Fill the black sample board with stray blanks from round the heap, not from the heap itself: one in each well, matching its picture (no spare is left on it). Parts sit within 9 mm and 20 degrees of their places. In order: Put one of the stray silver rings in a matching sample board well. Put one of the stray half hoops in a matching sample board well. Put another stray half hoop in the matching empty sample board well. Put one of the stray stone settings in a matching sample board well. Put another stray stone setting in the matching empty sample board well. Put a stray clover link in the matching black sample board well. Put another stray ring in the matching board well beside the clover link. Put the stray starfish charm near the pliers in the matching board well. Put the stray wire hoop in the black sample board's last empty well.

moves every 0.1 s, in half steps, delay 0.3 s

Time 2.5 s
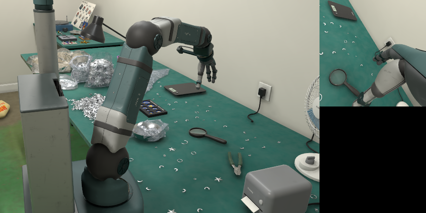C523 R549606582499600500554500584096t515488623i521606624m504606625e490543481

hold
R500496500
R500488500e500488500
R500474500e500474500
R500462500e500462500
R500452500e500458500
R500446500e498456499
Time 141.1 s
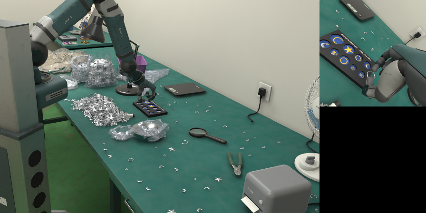C523 R487656646498600503584500554008t518530606i518561608m506544567e435523601

R499532539
R499514516
hold
hold
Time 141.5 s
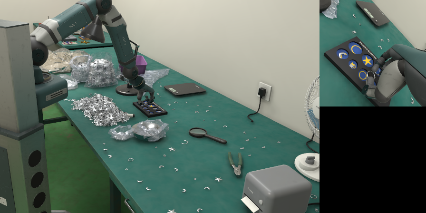C523 R486667660497600503579501562008t518530606i518561608m506544567e438535612

R498506501500500500500
R498514501
R498516499
R500514500
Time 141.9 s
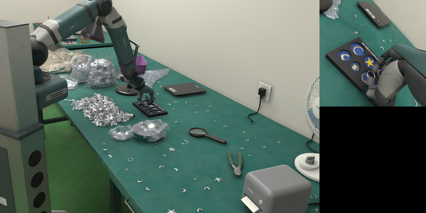C523 R486668662497600503579500562008t518530606i518561608m506544567e438537613

R500508500
R500504500t500501500
Rt500501500i500499500
Rt500499500i500501500
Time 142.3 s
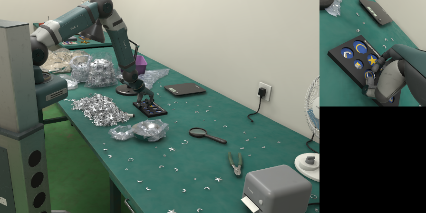C523 R486671662497600503579500562008t518530606i518561608m506544567e439539614

Rt500496500i500504500
hold
Rt499499500i499505500m500500503
Ri499503500
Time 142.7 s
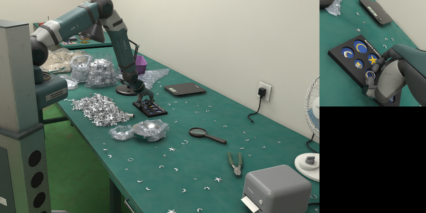C523 R486672662497600503579500562008t518530606i518561608m506544567e439539614

Rt500501500
hold
hold
R500494500
R501488498
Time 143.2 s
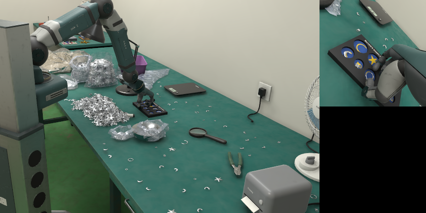C523 R486672662497600503579500562013t517527606i517567608m506544570e439539614

R507478483500504500500m500499501
R515472463500508500500m500499503
R528468435502514501500
R538468415502520501500m500500502
R543468404502524501500
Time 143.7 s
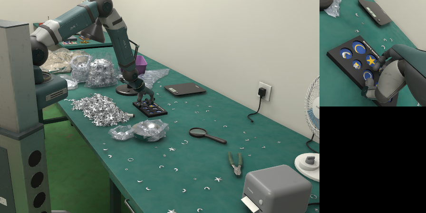C523 R486669660497600503579500561013t518527606i517567608m506544570e438537613

R544468402502526501500m500500501
R544468400502526501500
R545468399502526501500t500497500i500503500
R545470399502526501500
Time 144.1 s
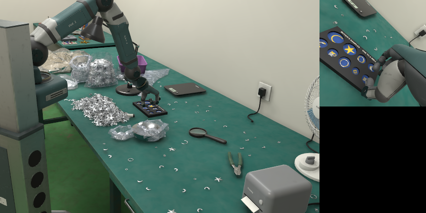C523 R493662645498600505587499550013t518527606i517567608m506543573e440530603

R543472398502526501500t499497500
R545478397502526501500
R546486395502526501500
R546494395502526501500
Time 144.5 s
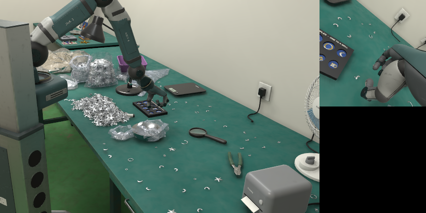C523 R502656624498600508595499532016t518525606i517569608m506543574e442524592

R546498395502526501500
R544500394502526499500
R544500394502526499500
R544500394502526499500
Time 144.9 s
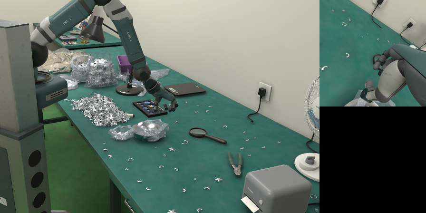C523 R510652606499600509599499516018t517524606i517570608m506543574e444522580

R546500395502526499500
R544504394502524499500
R544510394502524499500
R543516396502522499500
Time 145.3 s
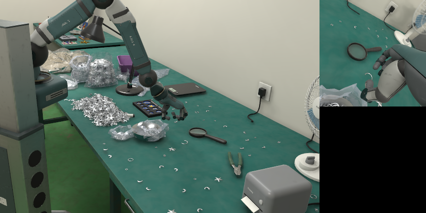C523 R521652582502599512600499494018t517524606i517570608m506543574e448524570

R542520395502522499500
R542524395502522499500
R541528397502520499500
R543528398501520498500
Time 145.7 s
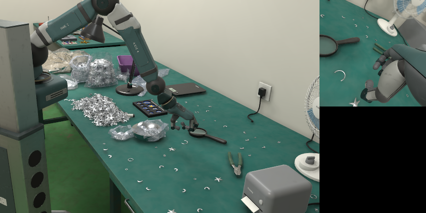C523 R531654561505599513597499477018t517524606i517570608m506543574e452529560

R540528399501518498500
R540528399501518498500
R540528399501518496500
R540528401501518496500
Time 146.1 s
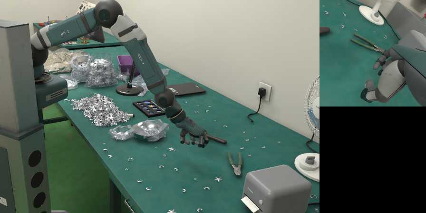C523 R540660540507599514592499462018t517524606i517570608m506543574e456538550

R539526405502516499500
R532520422501512498500
R523514444501510498500
R511508470501506498500
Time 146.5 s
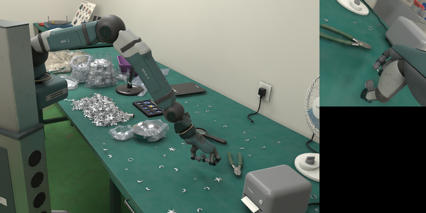C523 R549666520510598515587498450018t517524606i517570608m506543574e459551540

R503502488
hold
hold
R505500504506510493500
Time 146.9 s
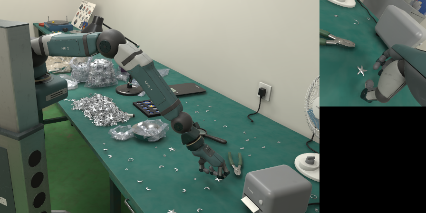C523 R554669508512598515583499444018t517524606i517570608m506543574e460560535

R512502508513520485500
R517506511518524482500
R521508513520526481500
R521512515520524481500
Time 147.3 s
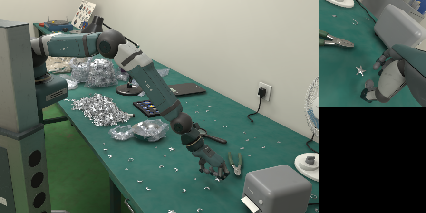C523 R554669507513598515582498443018t517524606i517570608m506543574e460560535

R517518511520522483500
R510520507514516488500
R503522503508508494500
R502516501
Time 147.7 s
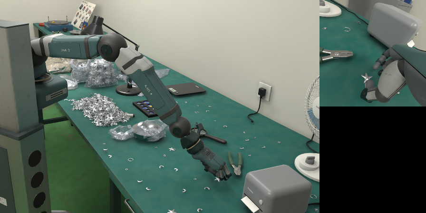C523 R559671510531592526569497428018t517524606i517570608m506543574e461563536

R500512500501500498500
R500506500
R498506499500500500500
Rt500500501
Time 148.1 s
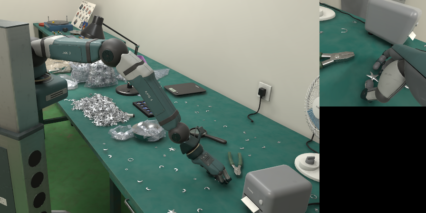C523 R561675512538588529563499423018t517524606i517570608m506543574e462568536

Rt500504501i500495500
hold
Ri500495500
R501504498t500503500i501495500
Ri501495500
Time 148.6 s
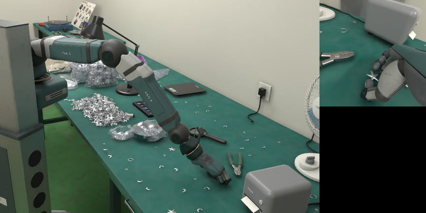C523 R561675512538588529563499422015t517525606i517567608m506543574e462568536

Rt500503500i501495500
Rt499503500i500495500
Rt499504500i500495500
Rt499504500i500495500
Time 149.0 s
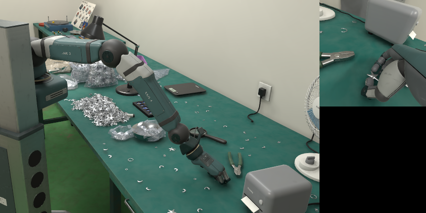C523 R561675512538588529563499422009t518528606i518561608m506543574e462568536

Rt500504500i501495500
Rt500504501i501495500
R500504500t500500499i501498499
Rt500503498i501497497m500500498
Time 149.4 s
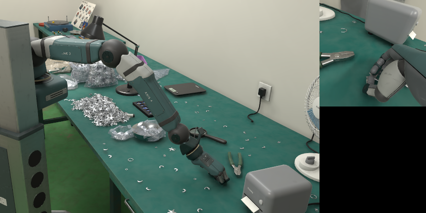C523 R561675511538588529563498422002t518532606i519556608m507543574e462568536

Ri500497497m500500497
Rt500504499i500495498m500500497
Rm500500497
hold
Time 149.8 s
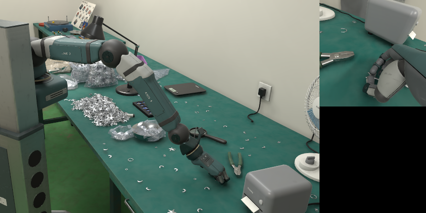C523 R561675511538588529563498422002t518533606i519555608m507543573e462568536

Ri501495497m500500497
hold
R500504500496494505500m500500497
R500500500488486511500
R502500501485478516500
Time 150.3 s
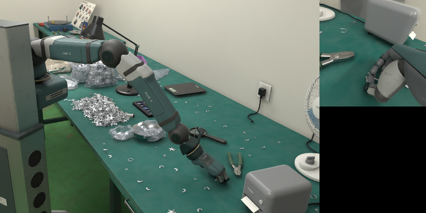C523 R561675511538588529563498422001t518533607i519555609m507543568e462568536

R502500501482476518500i501496498m500501498
R501500502483476516500t499502498i501497498m500501500
R501500502483476514500
R502502501483476514500m500500502
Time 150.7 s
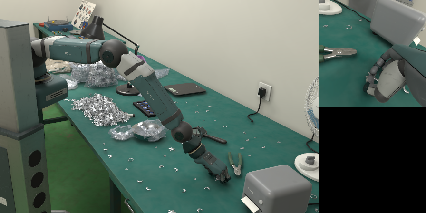C523 R561675511528593525571498430001t519533607i519555608m507543566e462568537

R502502501484476512500i500497499
R501500502485476510500
R501500502485476510500
R501500502485476508500t500501500i500499501m500500501
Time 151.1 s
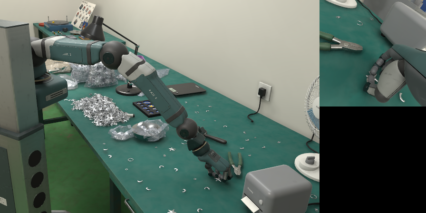C523 R561675511514598517583498444000t518534606i520553606m507544566e462570537

R501502502483476508500
R501502502484476506500t500501500
R501502502484478506500t500502499i500499500
R501502502484476506500t500503499i500498500m500500499
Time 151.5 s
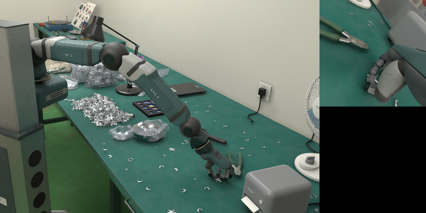C523 R561675511505600507591498459000t518535606i519551606m507544567e463571538

R501500502482476505500
R499500502482476503500m500500498
R500500500482476503500t500503500i500498500
R500500500482476503500
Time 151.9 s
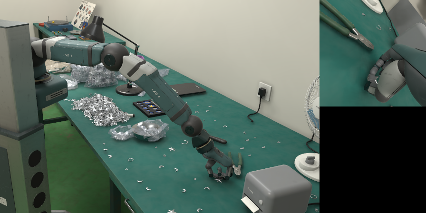C523 R561675511501600495597498476000t518537605i520550606m507544567e463572538

R499500502483476501500t500503499
R499500502481476501500t500504499m500501499
R499500502479476500500t500502499i500499499
R499500502480476498500t500503499m500500501
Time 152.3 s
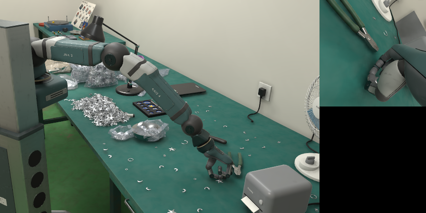C523 R561675511500599483600498492000t518538606i520549607m507544566e463572539

R499500504480478498500i500498499
R499500502486486498500m499500500
hold
R500500500t501503499m500500499
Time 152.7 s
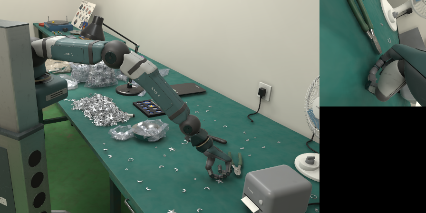C523 R561675511506595468599498512000t517538606i520550607m507544566e463570540

hold
R500498500500500500500
R500496500
R500492500502504499500
R498490499511514497500
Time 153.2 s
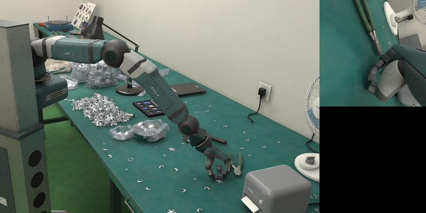C523 R561675511508593464599498516000t518539606i519550607m507544565e463569540

R497488497522526496500
R494486492527534493500
R491488489529538492500t500502499i500499499
R488492486531540493500t500497501i499505500m500500502
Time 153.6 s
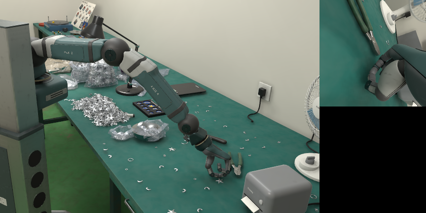C523 R561673511507595469599496509000t518539606i519550607m507544565e463568540

R484494483534542491500t499491502i498515501m500498504
R482494482534544491500t499487501i497518501m500499507
R482498484532542491500t499489500i498514500
R485498487532540491500t500493500m500501505
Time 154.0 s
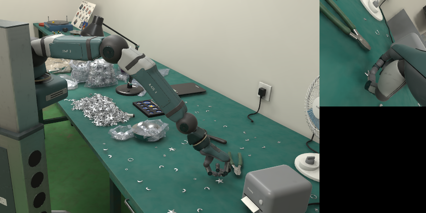C523 R559671510506599487598492484000t518538606i519551607m507544565e462565538

R489498488529538492500t500497499
R490498491528536492500
R492500493523530494500
R495500494513516498500
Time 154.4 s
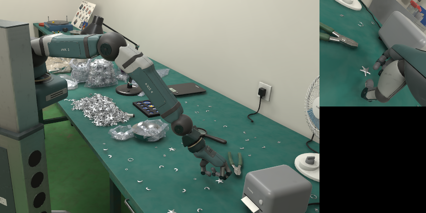C523 R556671507512599508588493453016t517525607i517569607m507543573e461562535

hold
hold
R505500504493490504500
R513500506486480506500
